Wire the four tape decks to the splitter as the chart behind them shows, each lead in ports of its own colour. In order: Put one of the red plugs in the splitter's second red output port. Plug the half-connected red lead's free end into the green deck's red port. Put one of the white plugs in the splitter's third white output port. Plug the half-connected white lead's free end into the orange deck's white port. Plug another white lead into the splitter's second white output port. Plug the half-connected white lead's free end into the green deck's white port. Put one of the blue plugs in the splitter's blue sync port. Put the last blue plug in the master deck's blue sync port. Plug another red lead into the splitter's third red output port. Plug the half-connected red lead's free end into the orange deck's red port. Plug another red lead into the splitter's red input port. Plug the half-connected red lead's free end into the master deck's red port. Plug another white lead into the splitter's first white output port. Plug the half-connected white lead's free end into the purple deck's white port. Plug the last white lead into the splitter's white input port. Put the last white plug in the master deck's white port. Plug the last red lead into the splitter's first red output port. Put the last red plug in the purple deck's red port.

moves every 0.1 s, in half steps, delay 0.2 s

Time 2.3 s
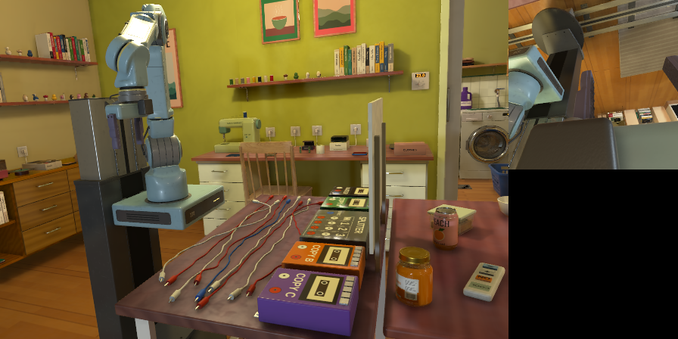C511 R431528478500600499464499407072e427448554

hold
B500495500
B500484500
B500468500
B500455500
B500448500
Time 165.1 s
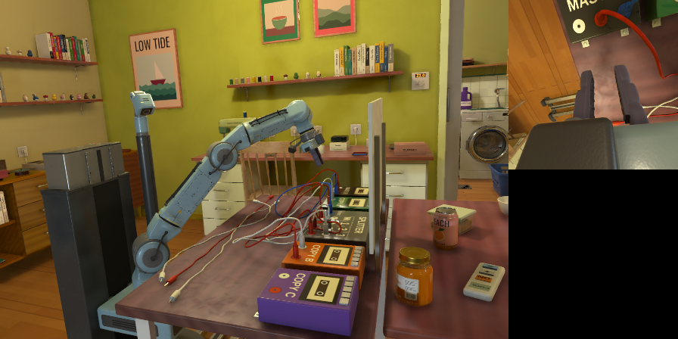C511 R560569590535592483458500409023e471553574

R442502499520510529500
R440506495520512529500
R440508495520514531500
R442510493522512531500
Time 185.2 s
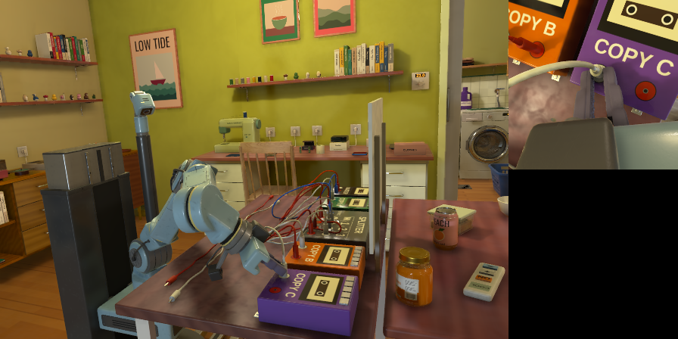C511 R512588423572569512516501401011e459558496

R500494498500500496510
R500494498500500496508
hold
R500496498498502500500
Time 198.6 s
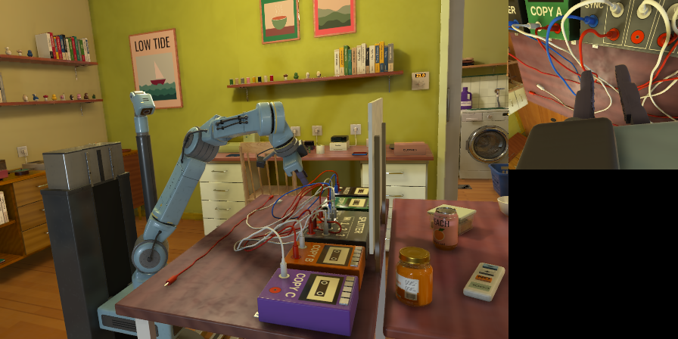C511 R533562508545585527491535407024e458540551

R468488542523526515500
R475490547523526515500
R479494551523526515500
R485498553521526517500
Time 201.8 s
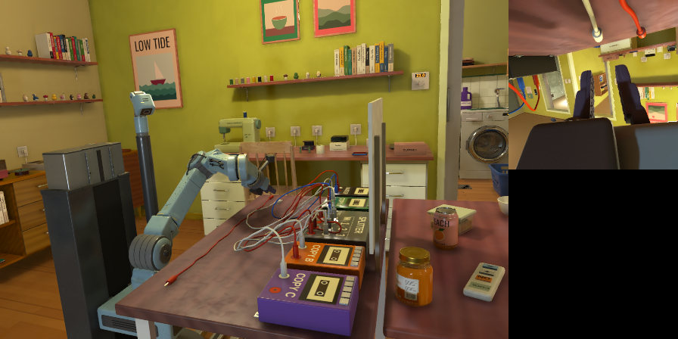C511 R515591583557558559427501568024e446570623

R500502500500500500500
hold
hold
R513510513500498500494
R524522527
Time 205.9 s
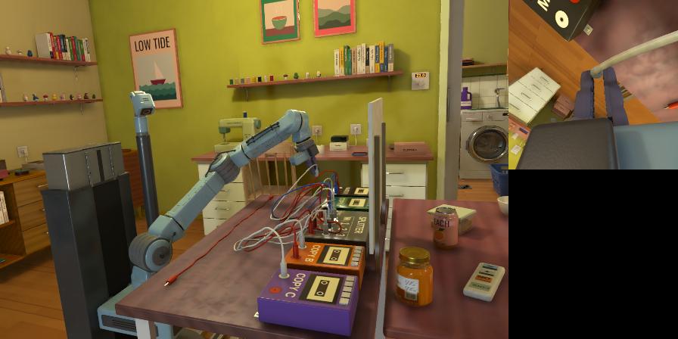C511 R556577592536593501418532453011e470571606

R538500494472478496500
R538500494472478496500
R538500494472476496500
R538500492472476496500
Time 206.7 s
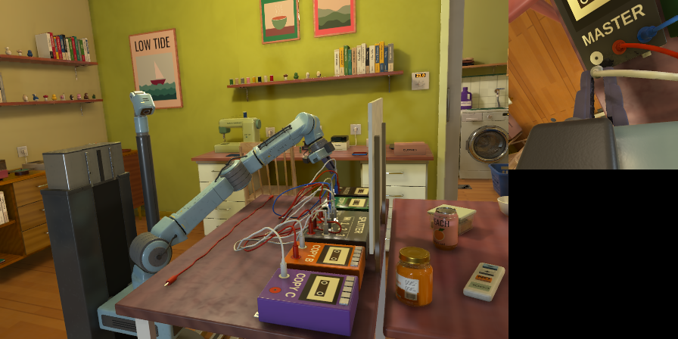C511 R573577590546585474444506418011e481577597

R506526500
R498516500
R498506500
hold
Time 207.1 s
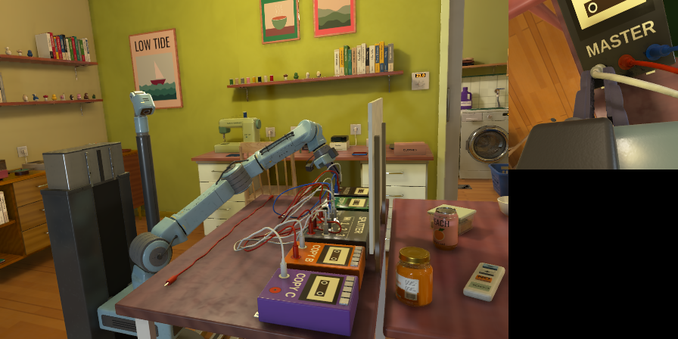C511 R577582589549582471449500414011e481581601

hold
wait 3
Re496488496
Re492478494
Re490476495
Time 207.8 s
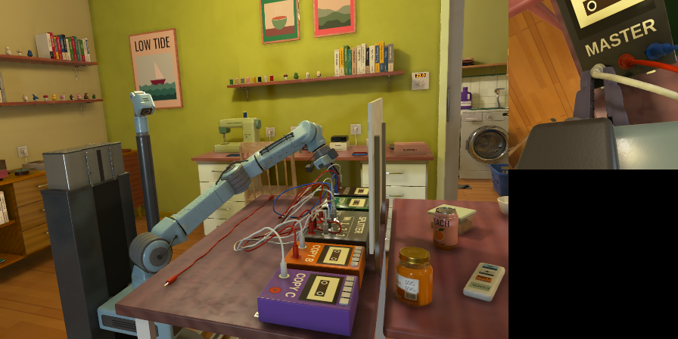C511 R576583589549582471449500414011e480581602

Re492480494
Re494482492
Re494482492
Re493480490
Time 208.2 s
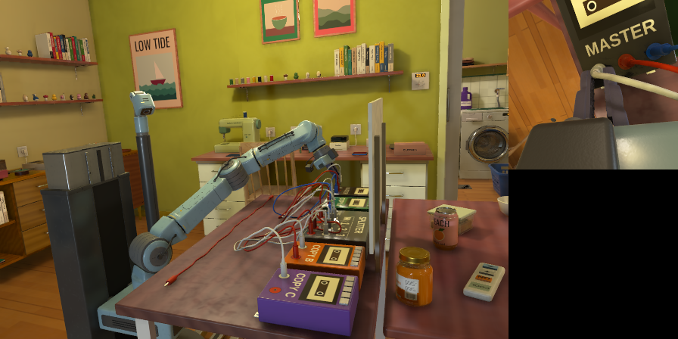C511 R576583589549582471449500414011e478577600

hold
hold
hold
R498506502
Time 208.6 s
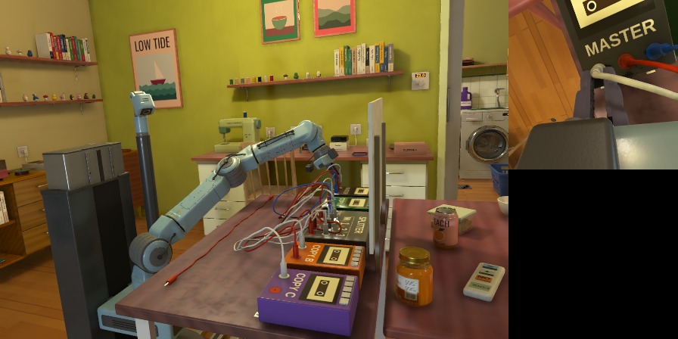C511 R576582589549582471449500414011e477573599

R498512502
R498516502
R500516500
R500522500500500502500
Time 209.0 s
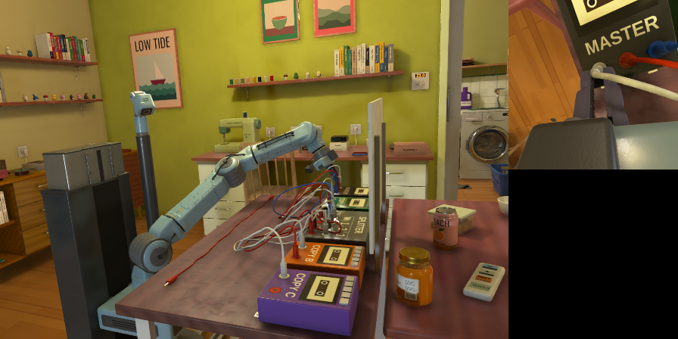C511 R576584589549582471449500414011e476573600

R500532500
R502534500500500504500
R502534500500502506500
R502534500
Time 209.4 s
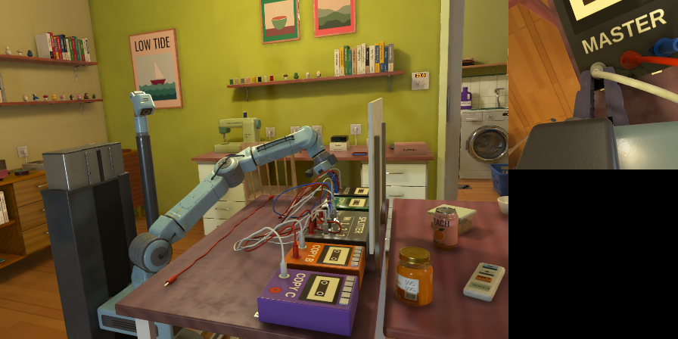C511 R576588589549582471449500414011e475574603

R504530500
R502514500502500504500
R502500500502500500500
R502496500
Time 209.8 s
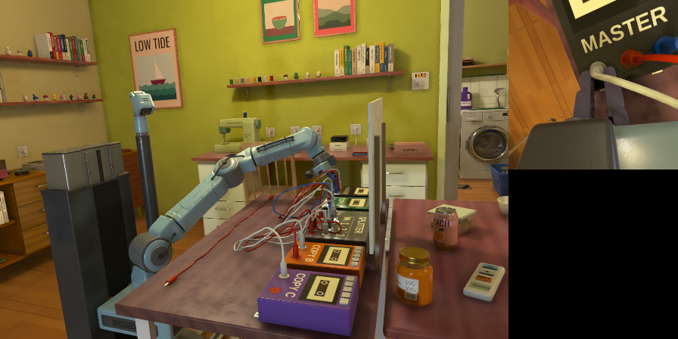C511 R576589590549582470449499414011e474575603

hold
hold
R502496498500500498510
R502496500500500498508
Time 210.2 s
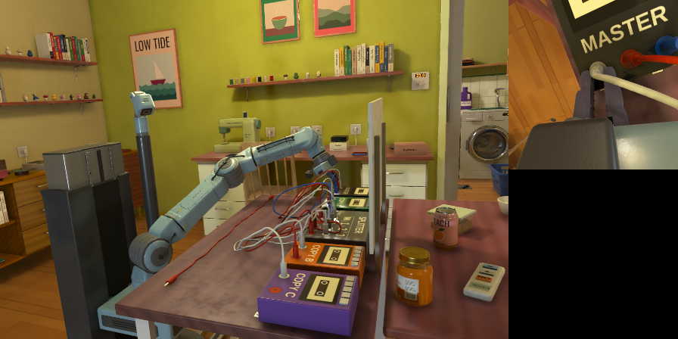C511 R576589590548582470448499414011e475574603

hold
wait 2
R498498502
R496494508500500500504
R489482513
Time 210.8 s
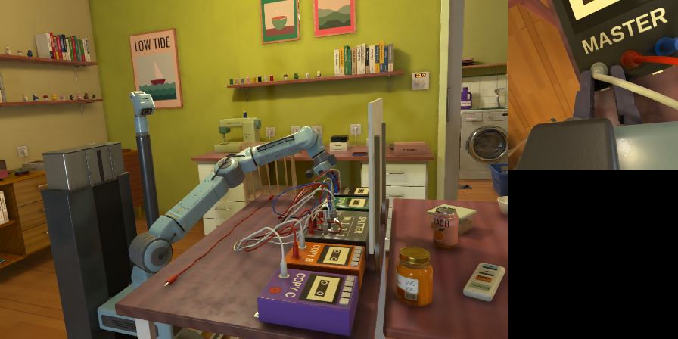C511 R576588590549582470448500414019e475574603

R481468513502500500500
R469452518508504504500
R465446522514510505500
R465450520523516509500
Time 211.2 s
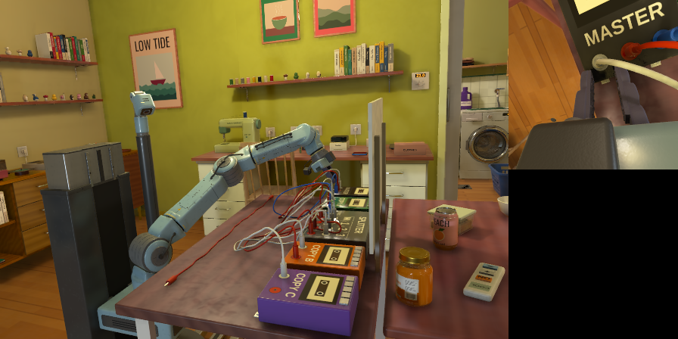C511 R575586591549582470448500414023e473572603

R467458516529520510500
R465466512531522510500
R461472514533522510500
R455478511533520512500
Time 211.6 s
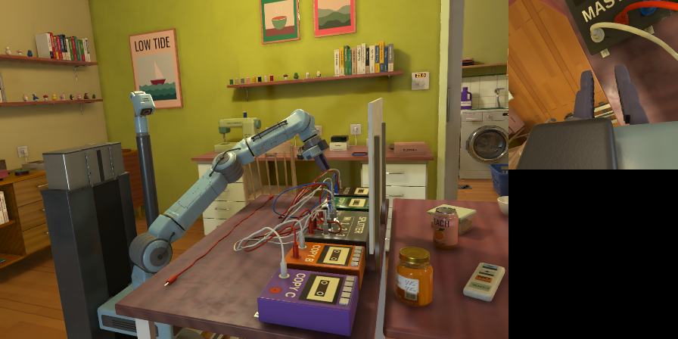C511 R567575596543587477441508420023e474568596

R452488509531520512500
R450494507531520510500
R450498503531522510500
R448500499531522510500
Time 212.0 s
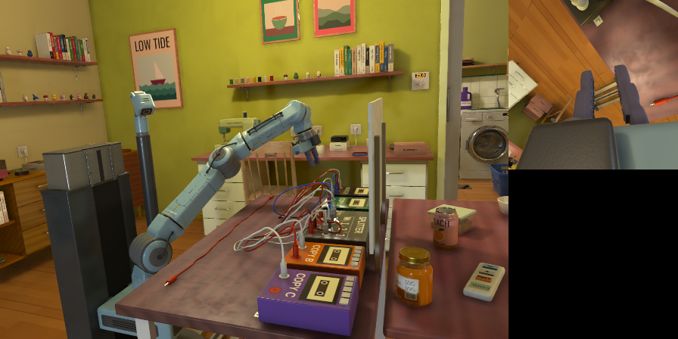C511 R558569598533594493428521434023e470562593

R448502497531520512500e451472515
R450504497531520512500
R450506497531522510500
R450508497529522510500
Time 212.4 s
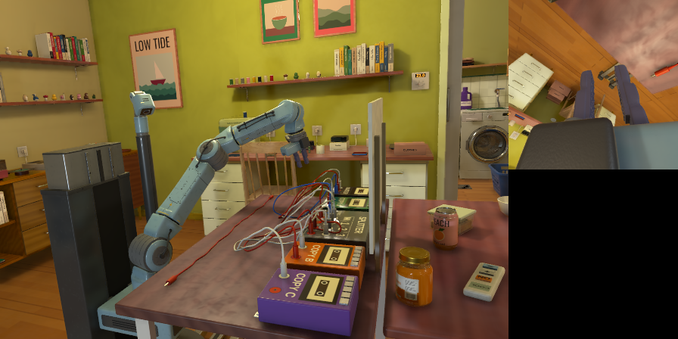C511 R547569598526596511417528452023e459555597

R450510497531520512500
R450510497531520510500
R450510497529520510500
R450514499531522512500
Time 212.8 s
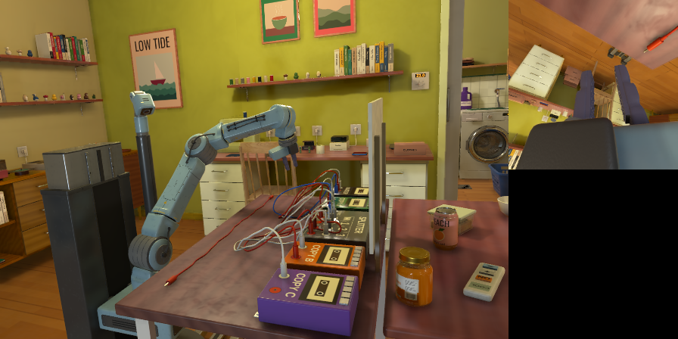C511 R535571598521593532408529476023e449549598

R452516497531522510500e458488508
R450518499531520510500
R452520501531520510500
R456526500529520510500
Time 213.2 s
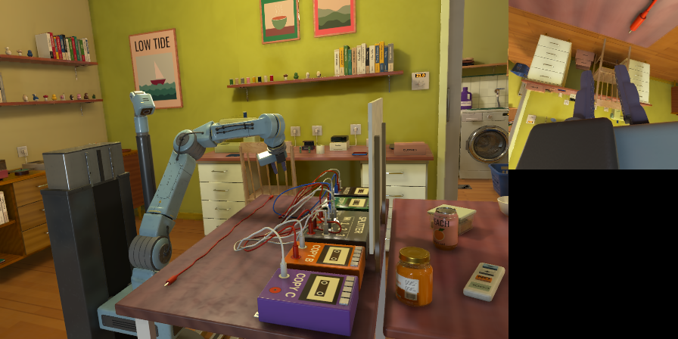C511 R524574597521585549403525497023e438545600

R460532504529520512500
R470540506531522512500
R480544507531522510500
R492546508529520510500
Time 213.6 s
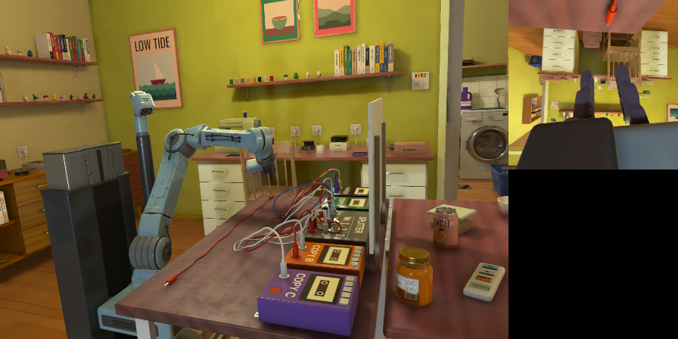C511 R515579597523575562403518515023e430544602

R499546510527518509500
R502540508518512507500
R502530506508506504500e515514515
R502514502e509510510
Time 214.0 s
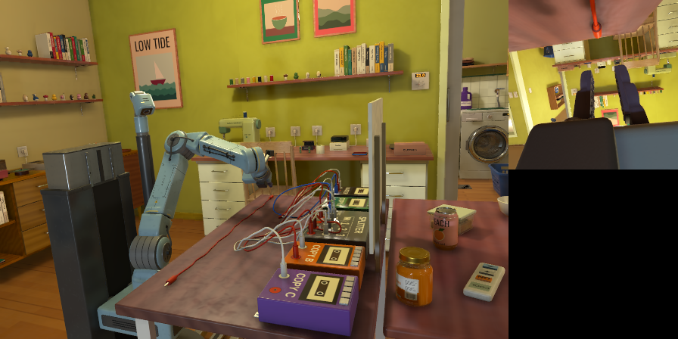C511 R512589599529560575406503534023e430547606

R500504502500500500500
hold
R500500500
R502502502500500500494
